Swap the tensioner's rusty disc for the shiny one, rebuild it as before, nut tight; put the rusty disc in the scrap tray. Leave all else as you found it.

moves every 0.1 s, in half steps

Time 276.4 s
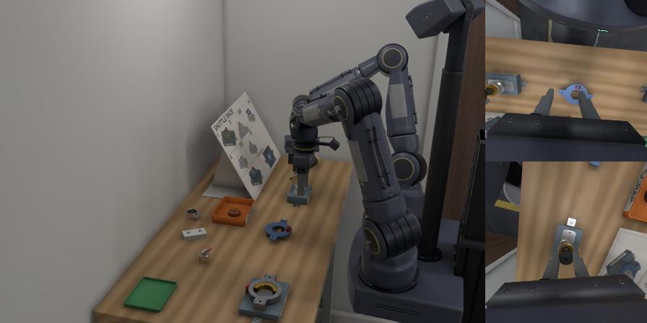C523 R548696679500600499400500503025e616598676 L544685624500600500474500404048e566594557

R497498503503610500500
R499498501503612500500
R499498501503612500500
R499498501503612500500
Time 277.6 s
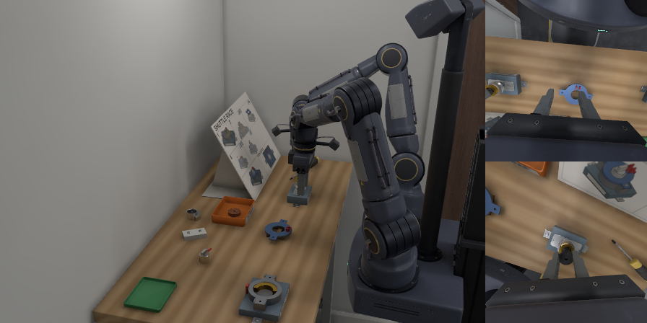C523 R548696679500600500479500598031e615597672 L544685625500600500474500404048e566594557

hold
hold
hold
R503498497500484500500
R501498499500444500500
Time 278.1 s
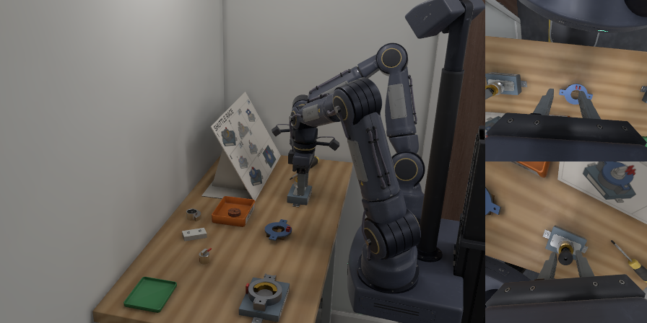C523 R548696679500600500475500597036e615597673 L544685625500600500474500404048e566594557

R501498499500408500500
R501500499500392500500
R501500499500390500500e501506516
R501498499500390500500
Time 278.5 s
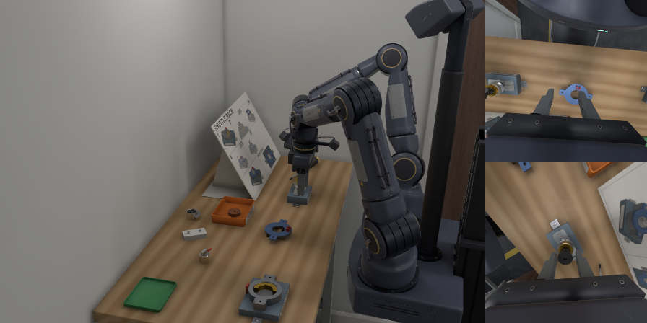C523 R548696679500600500418500557036e615598674 L544685625500600500474500404048e566594557

R501498499500390500500
R500498497500390500500
R500500497500388500500
R501498499500390500500
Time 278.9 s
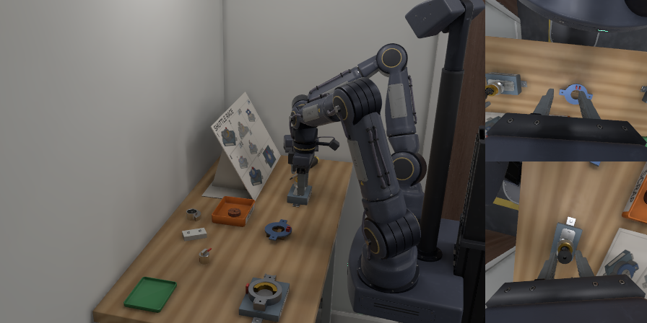C523 R547696679500600500402500482036e615598676 L544686625500600500474500404048e566594557

R503498497500392500500
R503498497500392500500
R501500499500390500500
R501500499500388500500
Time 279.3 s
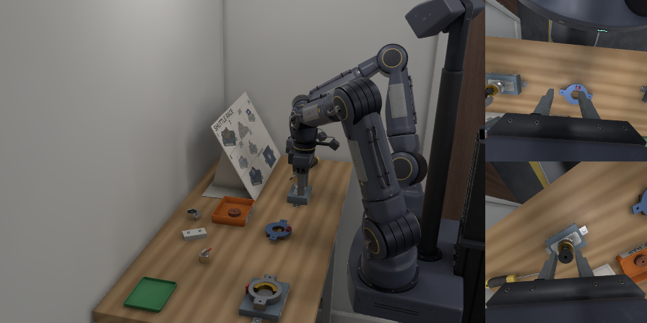C523 R548696679500600500442500418036e616599678 L544685625500600500474500404048e566594557

R501498499500388500500
R500498497500390500500e505508514
R500498497500392500500
R501498499500392500500
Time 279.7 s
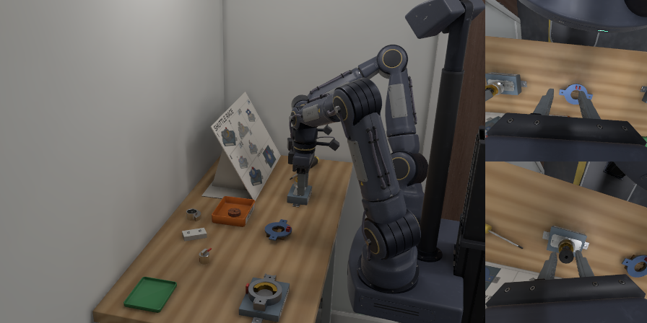C523 R548696679500600500518500402036e617601680 L544686625500600500474500404048e566594557

R501498499500392500500
R501498499500390500500
R501498499500390500500
R501498499500390500500
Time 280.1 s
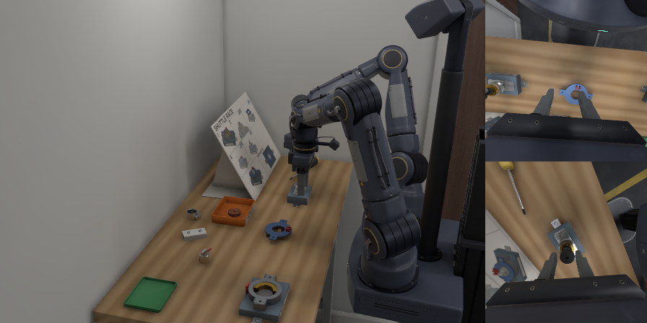C523 R548696679500600500581500442036e617601682 L544685625500600500474500404048e566594557

R501500499499388501500
R500500497499390501500
R503498497500408500500e503508516
R503498497501446501500
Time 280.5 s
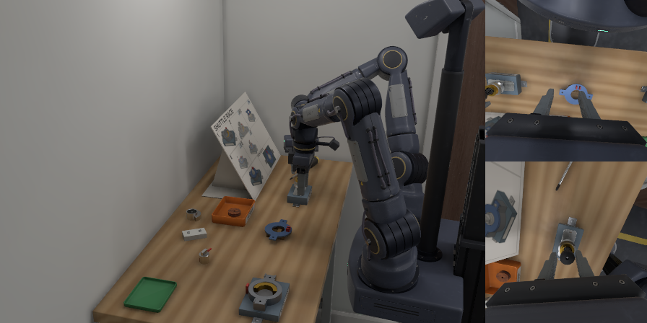C523 R548696679500600499599500514036e618603685 L544685625500600500474500404048e566594557

hold
hold
R500498497500502500482
hold
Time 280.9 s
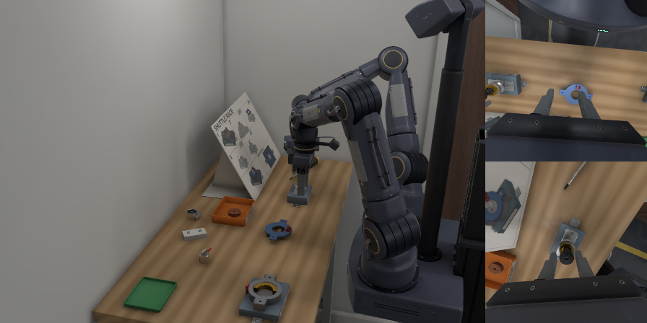C523 R548696679500600500598500521036e618603685 L544686625500600500474500404048e566594557

hold
R501498499
hold
hold
R499498499500516500500
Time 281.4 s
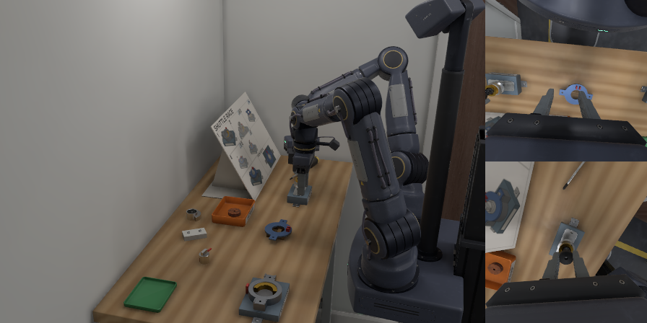C523 R548696679500600500598500521025e618603685 L544685625500600500474500404048e566594557

R499498499500556500490
R499498499501592501500
R499498499501608501500
R499498499500612500500
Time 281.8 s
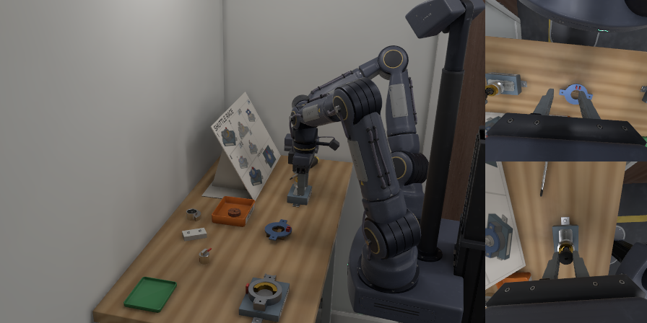C523 R548696679500600500595500469025e618602683 L544686625500600500474500404048e566594557

R499498499500614500500
R497498500500612500500
R496498498501614499500
R497498500501610499500
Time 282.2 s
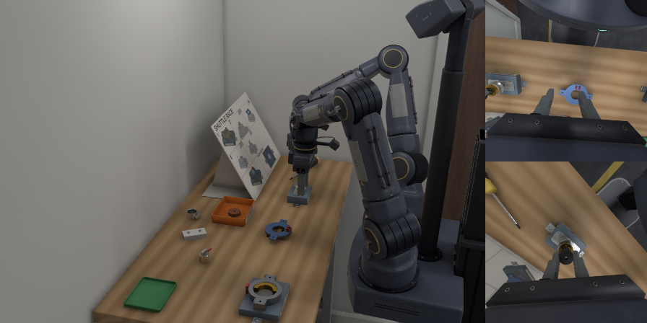C523 R548696679500600500544500410025e617600680 L544685624500600500474500404048e566594557

R497498500501612501500
R497498500501610501500
R497498500501612501500
R497498500501612501500e497498497
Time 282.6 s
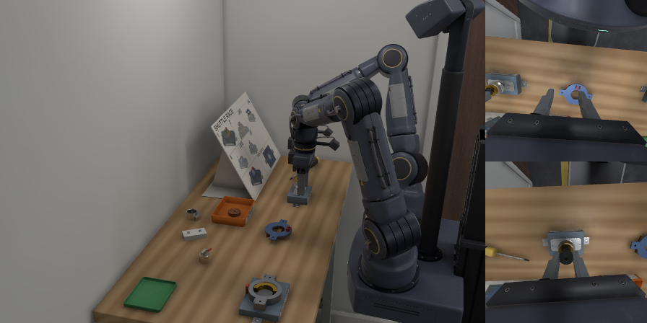C523 R548696679501600499469500405025e616599678 L544685624500600500474500404048e566594557

R497498500503614500500
R497498500503612500500
R497498500503610500500
R497498500503614500500
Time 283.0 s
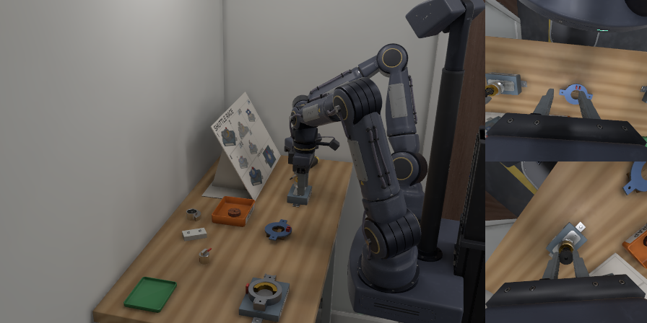C523 R548696679500600499411500455025e616599677 L544685625500600500474500404048e566594557

R497498500503614500500
R497498500503612500500
R497498500503612500500
R497498500501612501500
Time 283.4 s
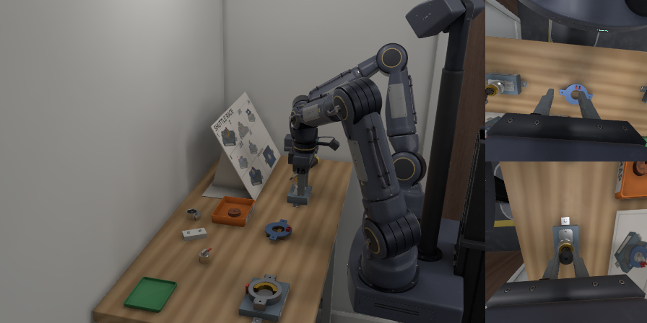C523 R548696679501600500405501532025e615598675 L544685625500600500474500404048e566594557

R497498500501612501500
R497498500501612501500
R497498500501612501500
R497498500501596501500
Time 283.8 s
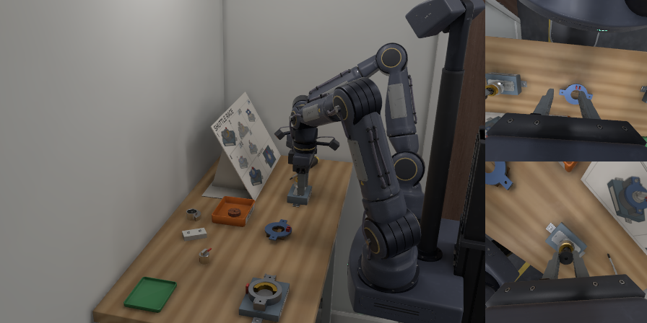C523 R548696679500600499456501590025e614597673 L544685625500600500474500404048e566594557

R497498500501554501500
R499498499501520501500
hold
hold
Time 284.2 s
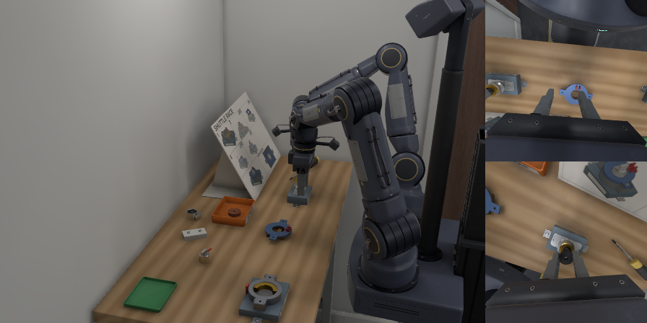C523 R548696679500600499479501598025e614597672 L544686625500600500474500404048e566594557

R499498499501500501511
hold
hold
hold
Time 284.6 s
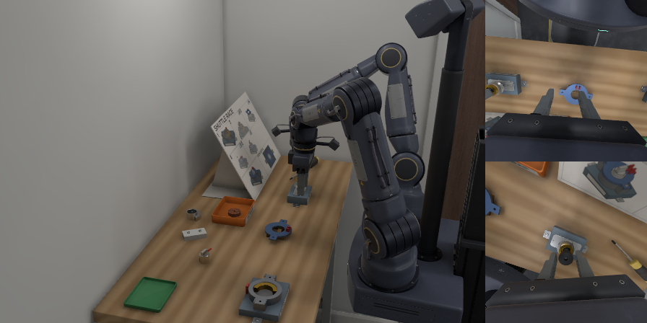C523 R547696679500600500479500598036e614597672 L544686625500600500474500404048e566594557

R501498499500484500500
R501498499500444500500e502506511
R501498499500408500500
R501498499500392500500
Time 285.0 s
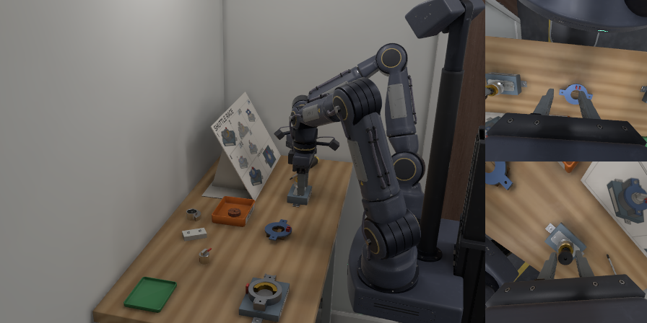C523 R548696679500600500438500579036e615597674 L544686625500600500474500404048e566594557

R501498499500390500500
R501500499500390500500
R501500499500390500500
R501498499500388500500
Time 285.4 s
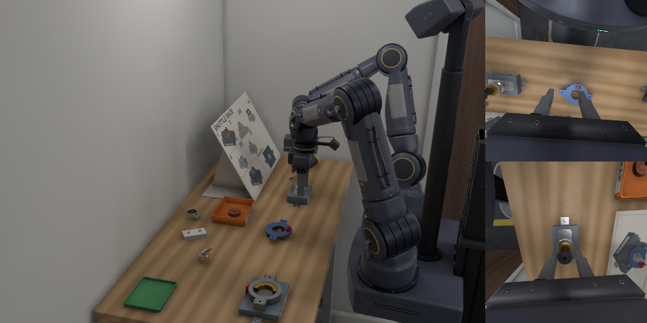C523 R548696679500600500401500512036e615598675 L544685625500600500474500404048e566594557

R501498499500390500500
R501498499500390500500
R500500497500392500500
R502498496500390500500
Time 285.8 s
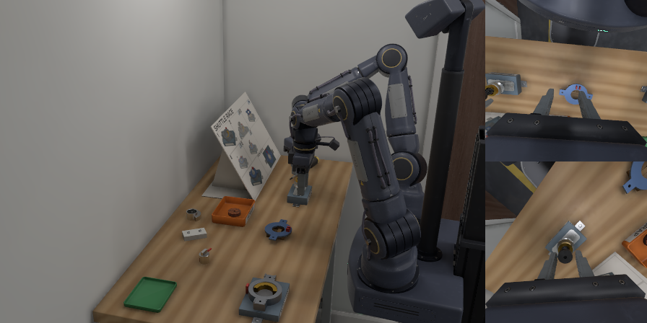C523 R547696679500600500421500438036e616599677 L544685625500600500474500404048e566594557

R503498497500390500500
R501498499500392500500
R501500499500390500500e503508516
R501500499500390500500
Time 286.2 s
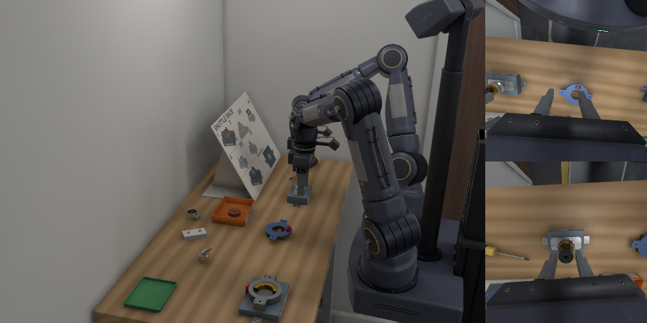C523 R548696679500600500488500401036e616600679 L544686625500600500474500404048e566594557

R501498499500390500500
R500496497500390500500
R500498497500388500500
R501500499500388500500
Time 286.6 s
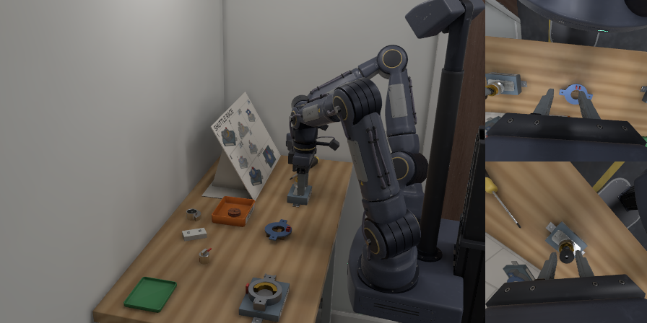C523 R547696679500600500561500421036e617601681 L544685625500600500474500404048e566594557

R501498499500388500500
R501498499500390500500
R501498499500390500500
R501500499500388500500e503510519
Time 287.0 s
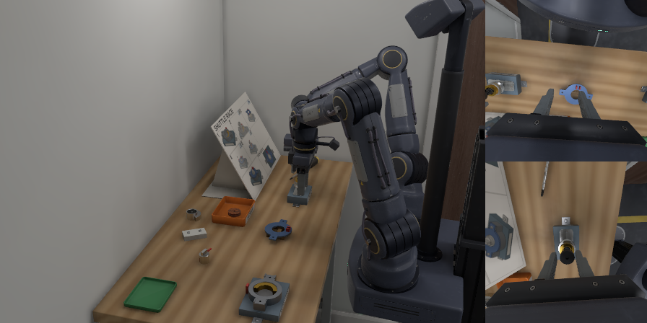C523 R548696679500600500599500488036e617602683 L544685625500600500474500404048e566594557

R501498499499406501500
R503498497499446501500
R500498497500482500500
hold
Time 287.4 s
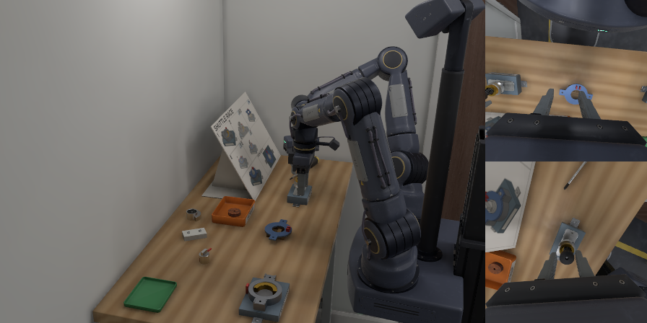C523 R547696679500600499598500522036e618603685 L544685625500600500474500404048e566594557

R501498499500500500482
hold
hold
hold
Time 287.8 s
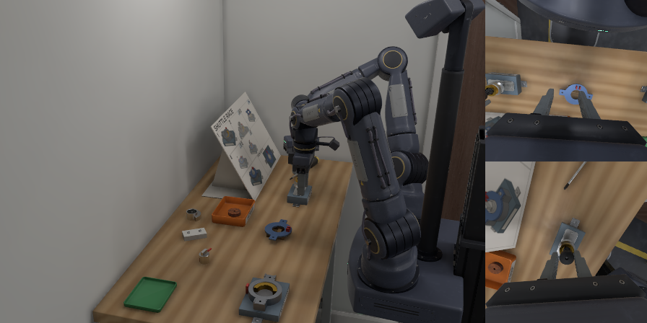C523 R548696679500600499598500522026e618603685 L544685625500600500474500404048e566594557

hold
hold
R497498497501516501500
R497500497501554501500
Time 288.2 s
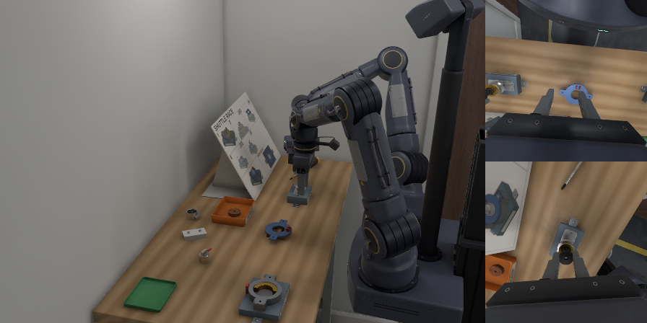C523 R548696679500600499599500514025e618603685 L544685625500600500474500404048e566594557

R497500497501588501490
R497500497501602501500
R497500497501602501500
R497500497501606501500
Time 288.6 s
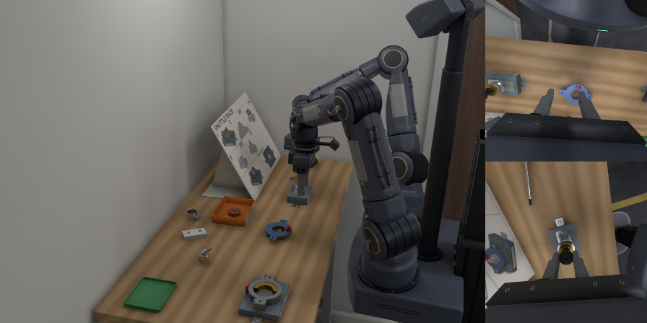C523 R548696679500600499585500447025e618602683 L544686625500600500474500404048e566594557

R497500497501606501500
R496500498501606501500
R496500498501604501500
R496500498501606501500
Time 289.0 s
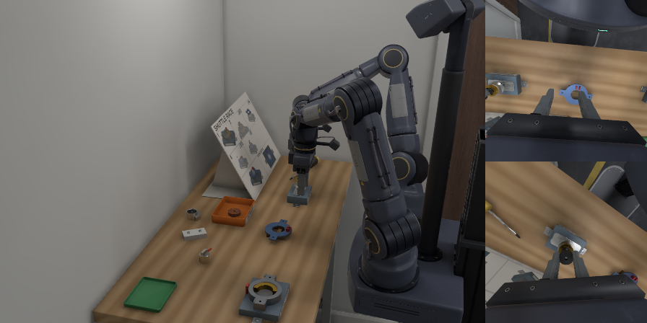C523 R548696679500600500526500403025e617600680 L544685625500600500474500404048e566594557

R496500498501606501500
R496500498501604501500
R494500500500604500500
R494500500500604500500e494500500
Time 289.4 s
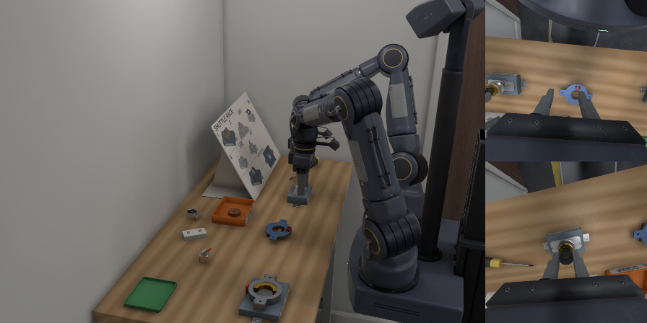C523 R548696679500600499454500411025e616599678 L544685624500600500474500404048e566594557

R496500501503604500500
R496500501503606500500
R496500501501600501500
R496500501501588501500
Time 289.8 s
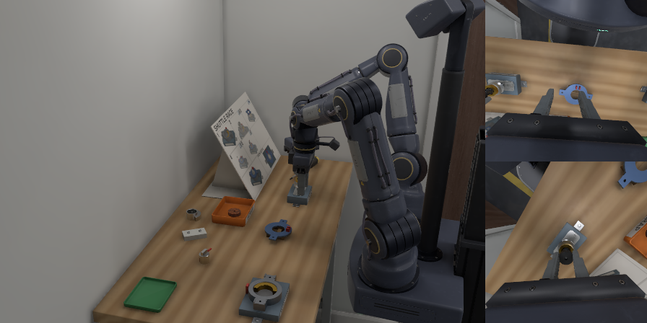C523 R548696679501600499407500463025e616599677 L544685624500600500474500404048e566594557

R496500501501582501500
R497498503501576501500
R497498503503568500500
R499498501503542500500
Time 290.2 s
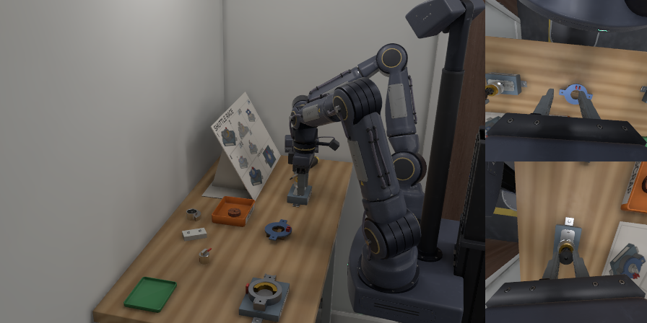C523 R548696679501600500400501508025e615598676 L544686624500600500474500404048e566594557

hold
hold
R501498499500500500500
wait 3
R501498499500500500525
hold
hold
